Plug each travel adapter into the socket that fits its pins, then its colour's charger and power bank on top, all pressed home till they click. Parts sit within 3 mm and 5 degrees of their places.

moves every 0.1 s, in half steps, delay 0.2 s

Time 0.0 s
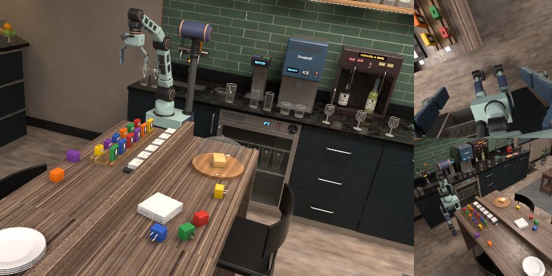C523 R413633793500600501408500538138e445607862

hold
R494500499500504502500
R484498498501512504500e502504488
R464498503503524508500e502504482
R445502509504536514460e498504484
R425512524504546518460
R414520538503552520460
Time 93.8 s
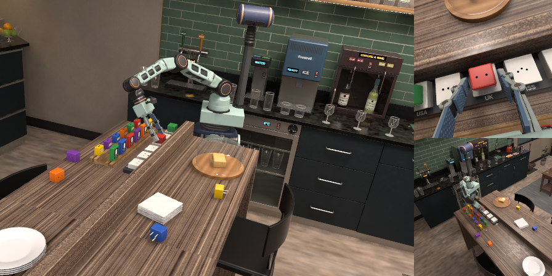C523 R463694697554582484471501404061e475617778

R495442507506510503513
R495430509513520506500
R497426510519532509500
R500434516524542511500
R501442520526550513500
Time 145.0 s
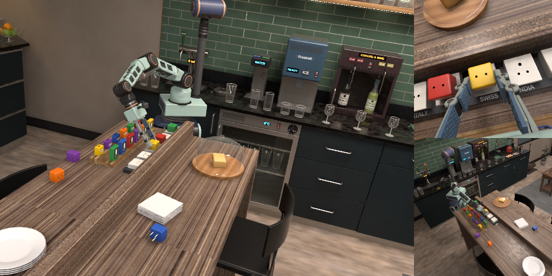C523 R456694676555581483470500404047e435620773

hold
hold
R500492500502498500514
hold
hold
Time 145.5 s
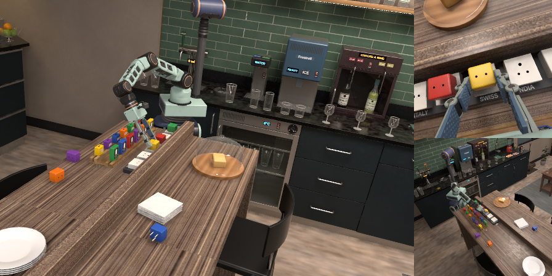C523 R456694676555582483471500404047e435620773

hold
R500502500500500500500
hold
hold
R498492500
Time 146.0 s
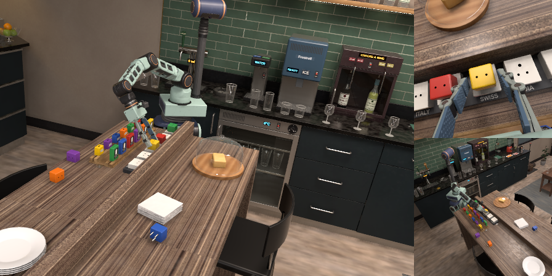C523 R456693676556582484471501404061e436620772

R496478501
R494458503502504500500
R497444506508510497513
R501434510513522494500
R506430513521532491500
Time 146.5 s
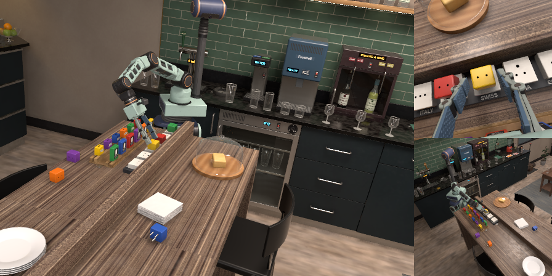C523 R455688676555582484470501405061e436618773

R513438520527538488500
R519446522531544488500
R519456524533546488500
R522460527532548486500
R524466529532546486500
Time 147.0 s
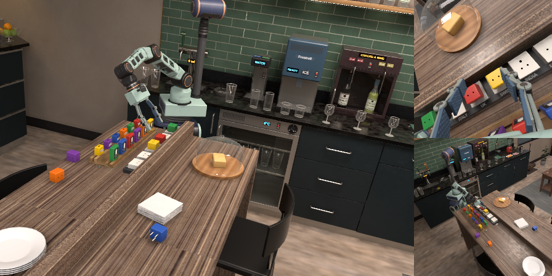C523 R458671680557581483444523421074e439608778

R524468529532546486500
R524472527534546485500
R524474529534546485500
R524476529534546485500
R524476529534544485500e514468530
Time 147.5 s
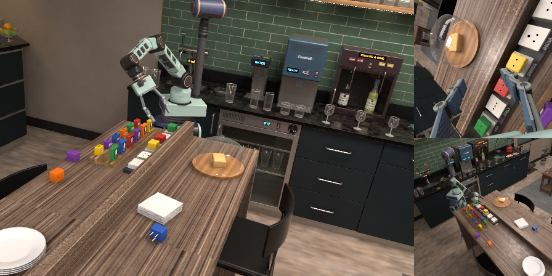C523 R464661688559579482422550464074e443595786

R524478529534546485500e516470530
R524480531534546485500
R526482531534544485500
R526482529534544485500
R526484529536544485500
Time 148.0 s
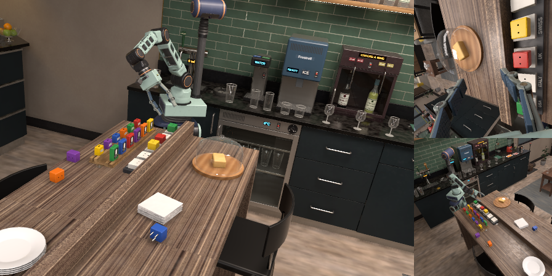C523 R471654697561577480427564523074e450584796

R526484529536544485500
R524486529536544485500
R524488529536544483500
R524490529536542483500
R524490529536542485500
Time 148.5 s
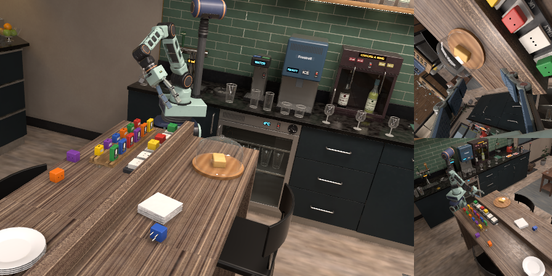C523 R477650704563575479453558566074e455579802

R524492527536542485500
R522494527536542485500
R520496526538542483500
R519500524536542483500
R519504520534540485500
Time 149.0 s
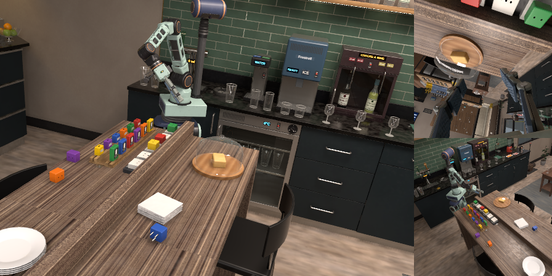C523 R484648712565573478493534594074e462573809

R514506516531534488500
R508506511523524491500
R505506505515516494500
R502504502508508497500
hold
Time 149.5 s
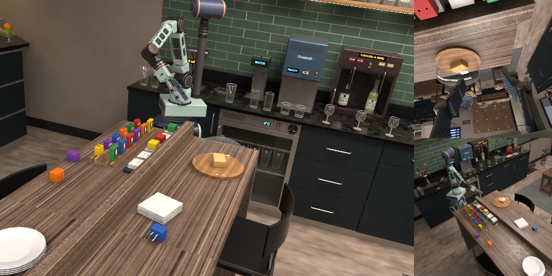C523 R488649717567571477529504596074e466571813

hold
B500502502
B501506508
B502512517
B503519526
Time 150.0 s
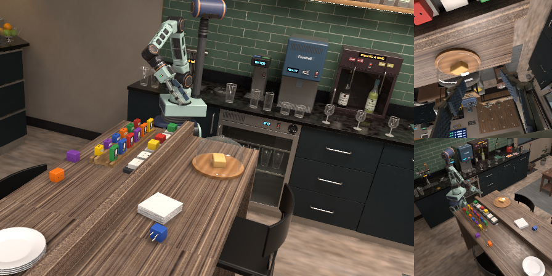C523 R489649717567571478532500595074e466571813

B504525534
B505530540
B505533543
B505534545
B505534546
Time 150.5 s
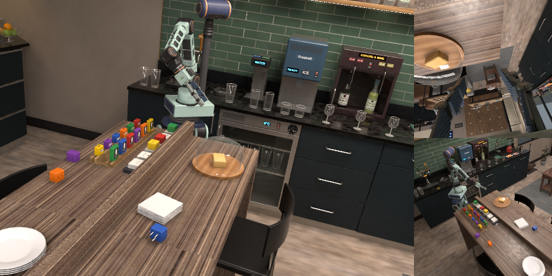C523 R517649721569571486520500598074e481571813

B504533545
B504530542
B504527537
B503522529
B503516522
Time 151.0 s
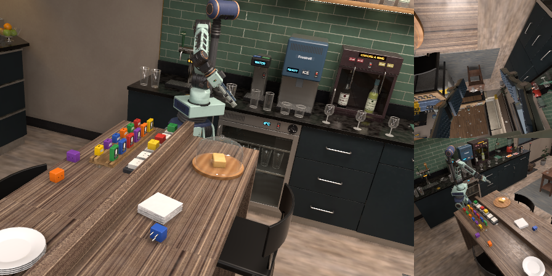C523 R556649732570571498503500600074e505571817

B502510514
B501504506
B505502508
B512504518
B521509530
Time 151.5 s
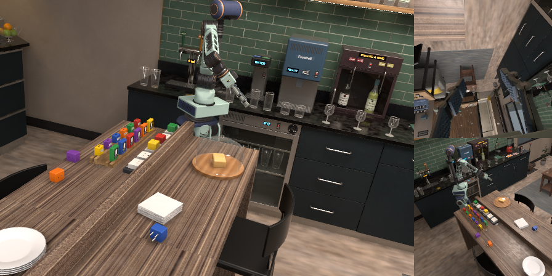C523 R570649737570571502497500600074e516571820

B528513542
B535516553
B540519561
B545521568
B547522572
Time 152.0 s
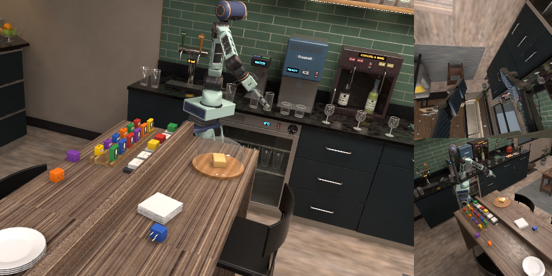C523 R606649740569571514480500598074e538571811

B549524575
B550525577
B549524575
B546522571
B542520565
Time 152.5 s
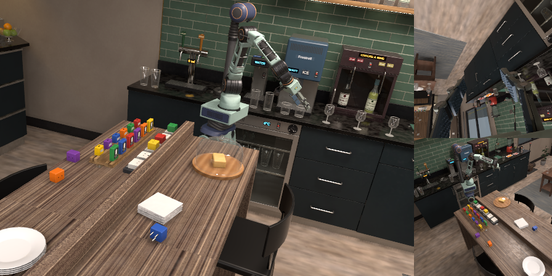C523 R658649755563571532455500589074e570571807

B538517558
B532514549
B526512539
B518508528
B510504515
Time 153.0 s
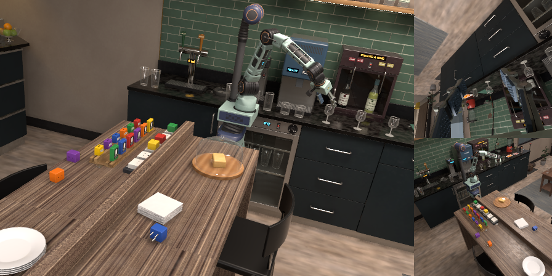C523 R700649780554571545436500576074e606571811

hold
B502500497
B506500493
B511500491
B516500489
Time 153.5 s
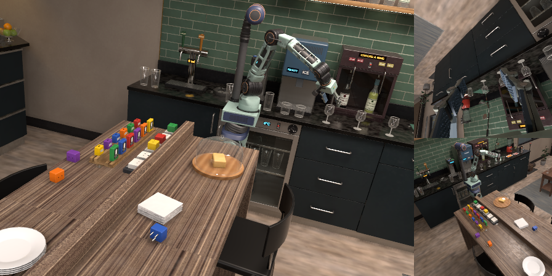C523 R704649782553571546434500575074e610571812

B519500486
B523500482
B526501479
B530501477
B533500474
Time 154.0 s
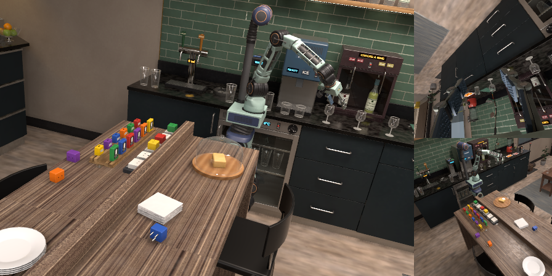C523 R710649773555571543438500579074e617571808

B537500472
B540500469
B543500466
B546499463
B549499462
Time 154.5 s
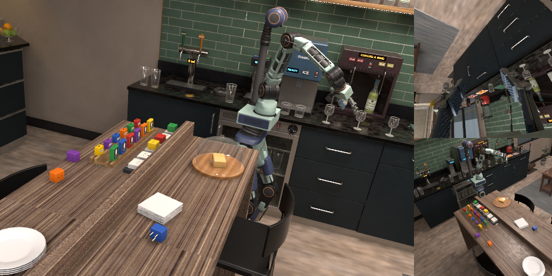C523 R722649753560571536448500586074e635571798

B552499459
B555500457
B558500455
B559499454
B562498452
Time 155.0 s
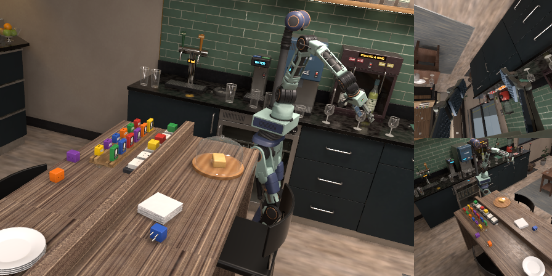C523 R733649727565571527461500592074e651571786

B565498449
B567499447
B567499447
B569498446
B570498445
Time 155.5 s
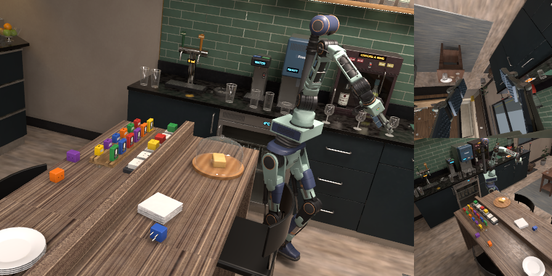C523 R742649689569571515479500598074e672571763

B572498443
B574498442
B574498442
B574498442
B574498442
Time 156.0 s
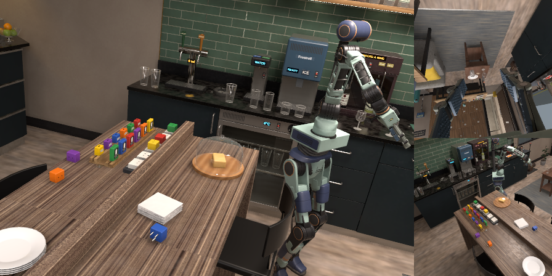C523 R743649646570571499501500600074e690571734

B575498441
B575498441
B576498441
B574498442
B574498442
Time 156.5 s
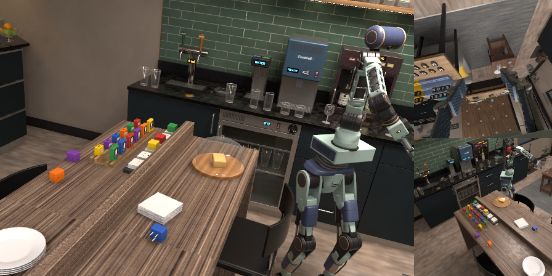C523 R734649602568571484523500597074e702571699

B573498443
B574498442
B572498443
B570498445
B567498447
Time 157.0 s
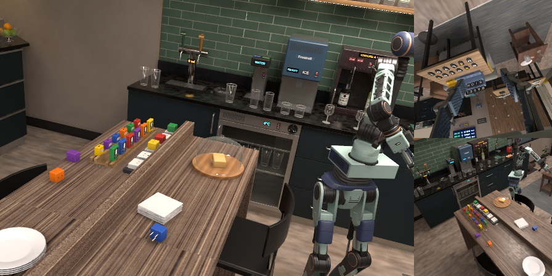C523 R713649558562571468546500589074e706571657

B567499447
B565499449
B564499450
B561499453
B559499454
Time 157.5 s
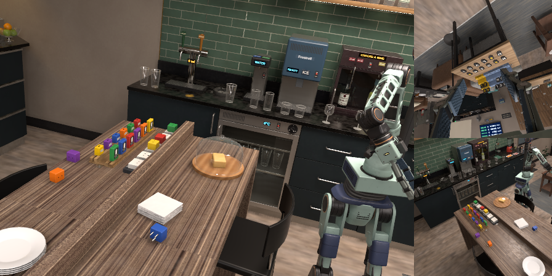C523 R692649530556571457561500579074e703571631

B556499455
B553499458
B550500461
B548500463
B545500465
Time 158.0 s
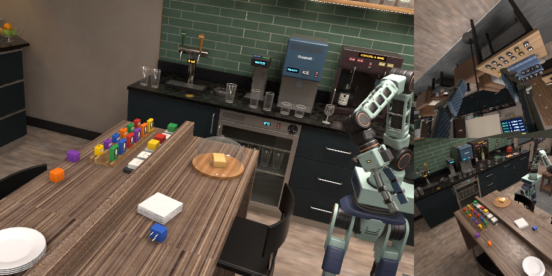C523 R666649507548571448574500568074e695571604

B542499467
B538500470
B534500473
B530500476
B528500478
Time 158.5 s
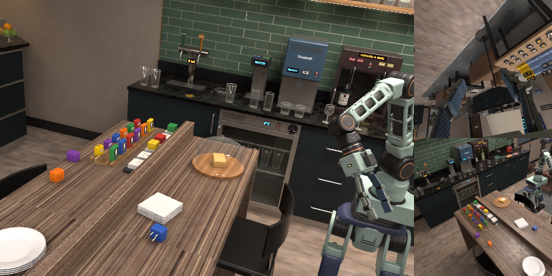C523 R646649493541571443582500558074e685571585

B524500481
B520500484
B517501487
B513501490
B509500493
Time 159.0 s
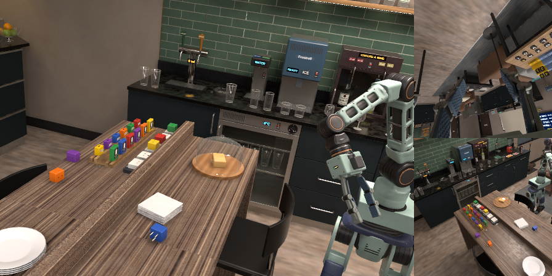C523 R633649486536571440586500551074e679571574

B505500496
hold
hold
hold
hold
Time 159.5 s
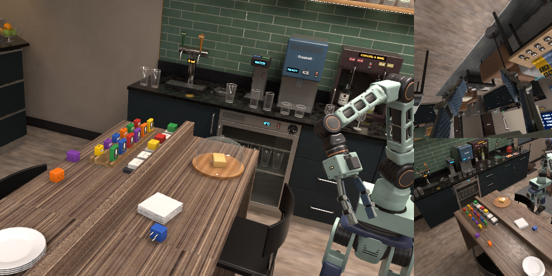C523 R630649484535571439587500550074e677571571

hold
B502501496
B507504489
B514508479
B521512470
B527515461
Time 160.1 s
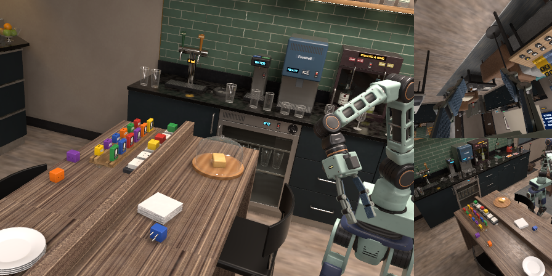C523 R627649484534571438588500548074e676571569

B533517452
B538519444
B542522438
B545523434
B550525428
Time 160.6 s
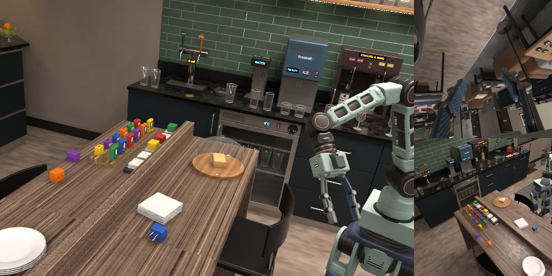C523 R613649481524571434594500534074e674571558

B552526424
B554526421
B555526420
B556527419
B555527420
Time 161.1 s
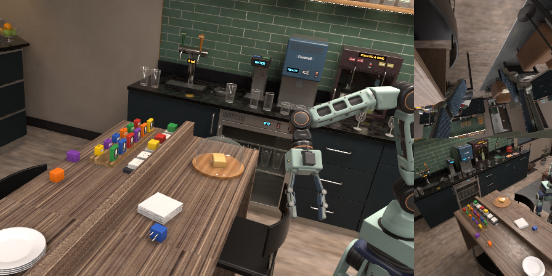C523 R585649481505571430600500507074e665571539

B552526423
B550525427
B548524429
B545522434
B540520442
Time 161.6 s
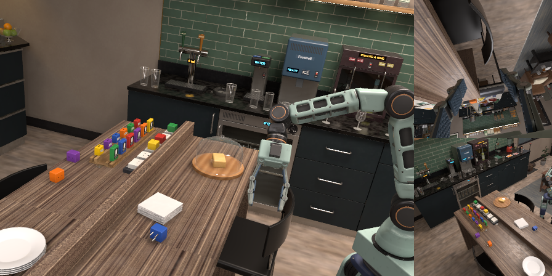C523 R557649491484571431597500477074e650571522

B535518449
B529516457
B523513465
B517510473
B511506482
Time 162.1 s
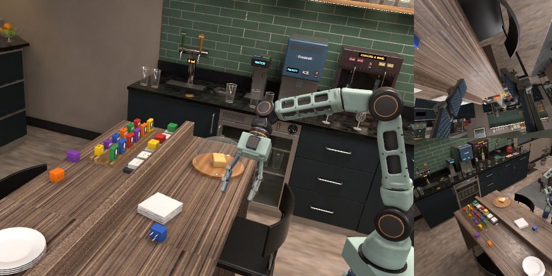C523 R538649502470571436590500457074e637571513

B505503492
hold
hold
hold
hold
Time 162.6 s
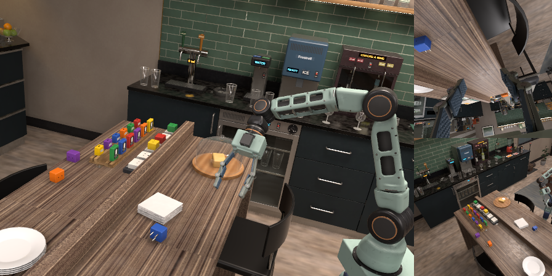C523 R534649506466571438588500452074e633571511

R488498504
R473496510
R450502519
R431512525
R417524529500498500500
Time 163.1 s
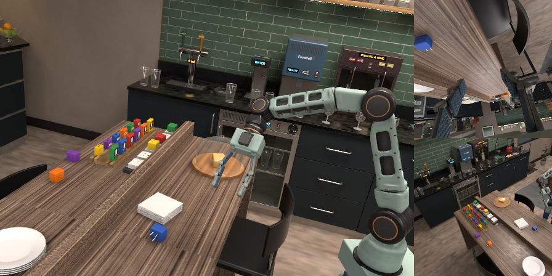C523 R531649508466571438588500452074e628574514

R410536532
R410546532498500502500
R413552530
R417560529
R421566529500500502500
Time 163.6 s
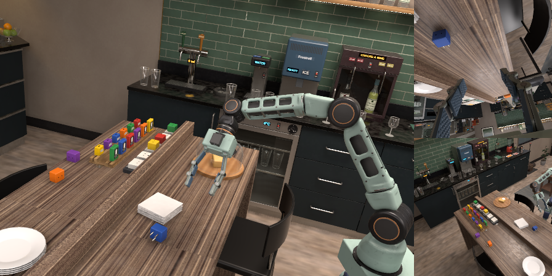C523 R510656515468571438588499453074e611586524

R431574525
R440580522
R452580517
R463574513
R479560509
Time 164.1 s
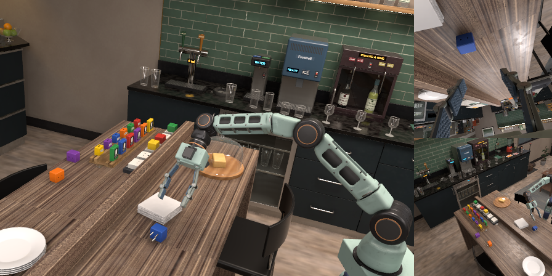C523 R489678522468571437589499454074e590613532

R490538503
R496516501
R498504500
hold
hold
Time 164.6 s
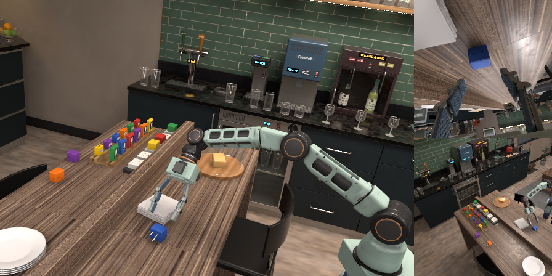C523 R485689524467571437589500454074e586620533

R499510496
R499522490500502500500
R498536488500504500500
R497544492
R497548496500502500500
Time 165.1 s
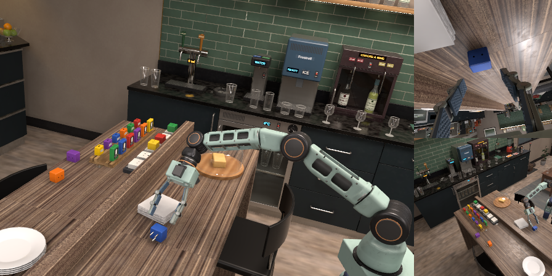C523 R484693522467571438588500453074e586620533

R498546498
R500534500
R500520502
R500508502
R500502500
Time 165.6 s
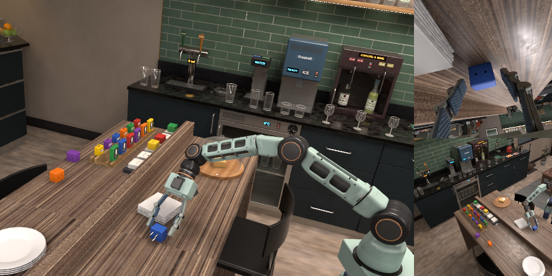C523 R484704521466571438588500452074e585624534

R500500500500500500460
R500500500500500500460
R500500500500500500460
R500500500500500500460
R500500500500500500460
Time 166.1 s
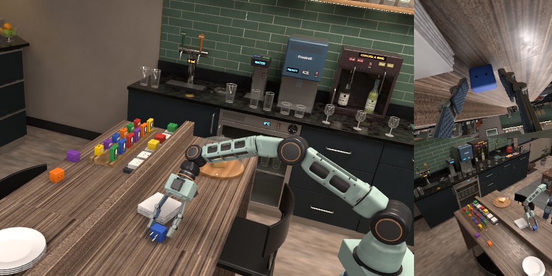C523 R484704521466571438588500452059e585624534

R500500500500500500490
R500500500500500500490
R500500500500500500490
hold
hold
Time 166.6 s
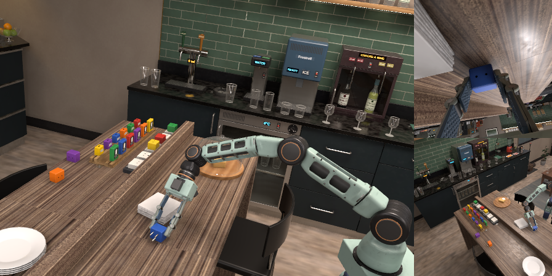C523 R484704521466571438588500452047e585624534

R500492500
R500482498502500502500
R503462494503496506500
R508442487505490509500
R515424474510480517500
R522416455516472526500
R528418440520466532500
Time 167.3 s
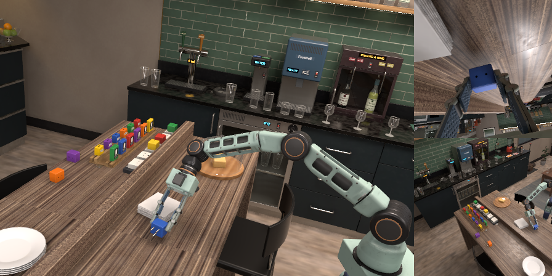C523 R485697520465571439589505454047e587618532

R535424429523462535500e553416477
R540434420523462535500e557422476
R543442415523460535500
R543448412523460535500
R542452410523460535500
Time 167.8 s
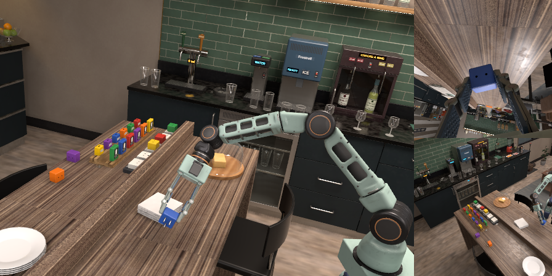C523 R493675503462571441591539488047e601595526

R544456407525460535500
R544460409525462535500
R544462409525460535500
R546464407525460535500
R544466407527462533500
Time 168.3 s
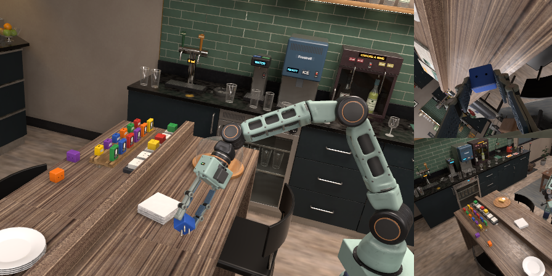C523 R506661476459571443566567535047e619577514

R544468405527462533500
R542470404527460533500
R536472404527460533500
R529474403527460535500
R523474402527460535500
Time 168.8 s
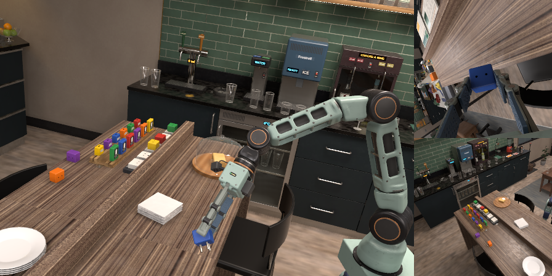C523 R518652451456571445524568569047e631570502

R521476402527462533500
R519478401527462533500
R521480400529462532500
R528482405529462532500
R538486410529460532500
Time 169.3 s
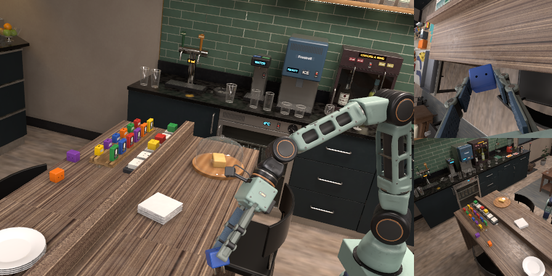C523 R524646423453571447475547585047e634568494

R546490421529462532500
R553496442526466531500
R557502462524470525500
R546504484517476518500
R531506494512484511500
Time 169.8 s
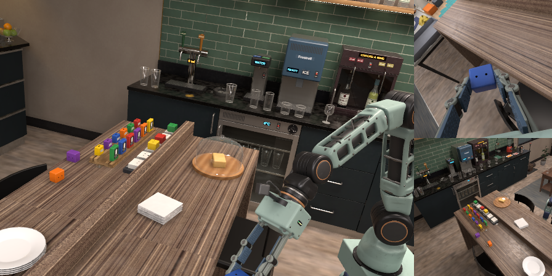C523 R537644403450570449437511577047e641567487

R514504500507494505500
R506502499
hold
hold
hold
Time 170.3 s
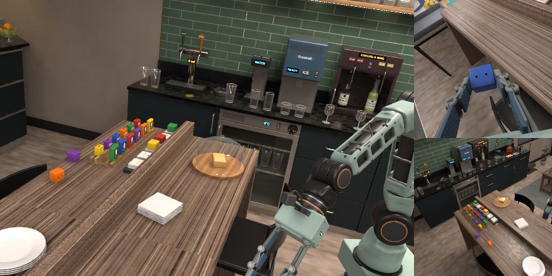C523 R543644401449570450429500571047e645566486

B497497493
B493493479
B489488465
B485483452
B481479442
B478477434
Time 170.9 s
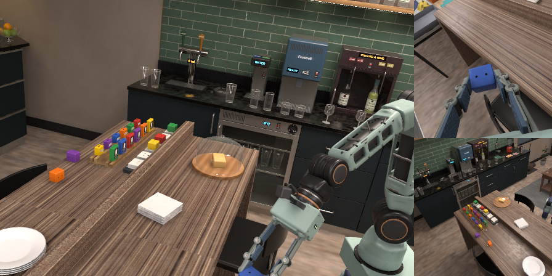C523 R540644411447570453434499575047e647566490

B477476429
B476476428
B477477430
B479478434
B482480442
